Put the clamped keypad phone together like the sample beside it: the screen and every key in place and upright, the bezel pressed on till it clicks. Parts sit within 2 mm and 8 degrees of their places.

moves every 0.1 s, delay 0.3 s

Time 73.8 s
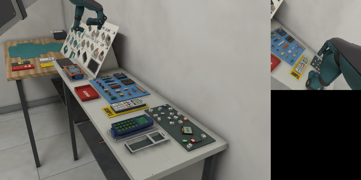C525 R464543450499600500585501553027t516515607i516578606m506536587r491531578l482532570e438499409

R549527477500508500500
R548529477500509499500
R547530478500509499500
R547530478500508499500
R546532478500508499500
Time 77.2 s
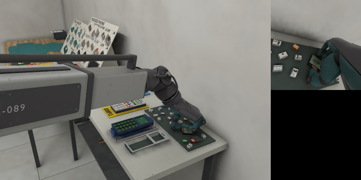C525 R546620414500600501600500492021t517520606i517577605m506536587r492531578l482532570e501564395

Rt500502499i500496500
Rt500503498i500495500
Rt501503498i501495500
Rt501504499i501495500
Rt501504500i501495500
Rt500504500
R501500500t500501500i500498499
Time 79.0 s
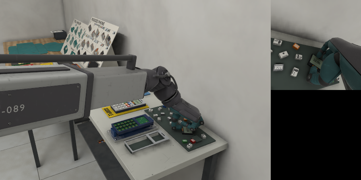C525 R545620414500600500600500493011t518525605i517569605m507533578r492529571l484530561e501564395

R482476503500489501500
R474481504499487501500t500506498i502492496m500500497r500500497l500501499
R468487506499487501500
R465492507500488501500
R464496506499487502500m500501498r500501498
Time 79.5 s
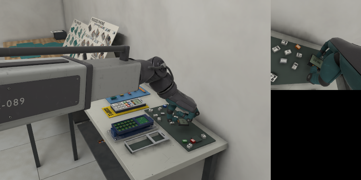C525 R539611415499600500600501506010t518526604i517569606m507531572r492528566l483531558e497557392

R464498506499487502500
R465500507499488501500
R464503507499488501500
R470506505500487502500
R480508504500487502500
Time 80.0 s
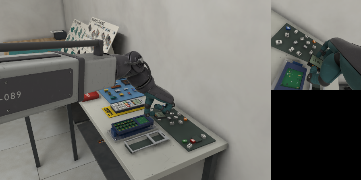C525 R519607419498600498595502530010t518525605i518569605m507532569r492529565l483531557e482552388

R490506502499490501500
R497503501
R500501500
hold
hold
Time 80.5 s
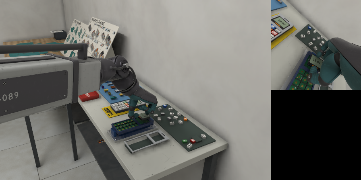C525 R507610421498600496587504549010t518525605i518569605m507532569r492529565l483531557e472554386

R501501499505502500500
R500503498508503500500
R500504498506503500500
R501504500
R502504500
R501504500
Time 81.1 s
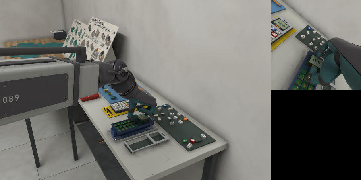C525 R506611421498600503588501547010t518525605i518569605m507532569r492529565l483531557e471555383

R501503501
R502502502
hold
hold
Rt500505498i500494498
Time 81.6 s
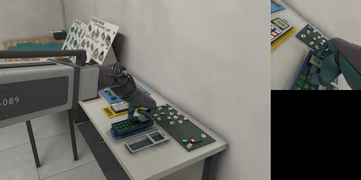C525 R506613421498600504589500546010t518525605i518569605m507532569r492529565l483531557e471557383

Rt500502499i500498499
Rt500499500i500501500r500500501
Rr500500501
Rt500498500i500502500r500500499
R501500500r500500499
Rt500497500i500504500m500500503r500500501l500500502
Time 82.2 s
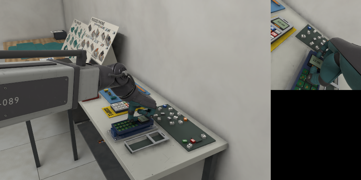C525 R506613421498600504589500546011t517525605i518568605m507532569r492529565l483531557e471558383

Ri499504500m500502509r499500505l499501504
Rr499502509l499500506
Rt499500500m500502509l500501509
R501499500m500502508r499502507l500501508
R502496501m500502507l500501507
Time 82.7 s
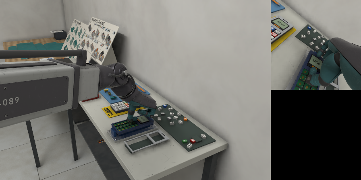C525 R507613421498600504589500546016t517522605i518573605m507533572r492529567l483531559e471558383

R504492504500501500500m500502506r500501503
R511490514501507501500l500500502
R519490524502514502500l500500502
R525493533502519503500
R528497538503522503500
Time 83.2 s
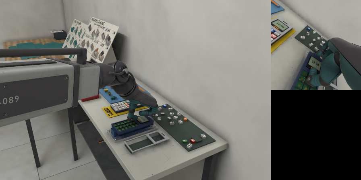C525 R507611422498600504589500545018t517521605i517574605m507536585r491531578l482532569e472556384

R530501540503523502500
R530505540503523502500
R527510536504523502500
R522515530504523501500
R514517518503519500500
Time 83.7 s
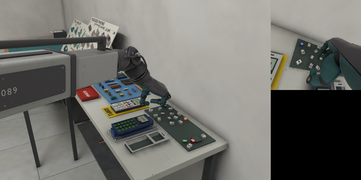C525 R520609441495599510599504511019t517521605i517574605m507536587r492532578l482532570e482554408

R507515508502514500500
R503509502502507500500
hold
R501500499500500500500
hold
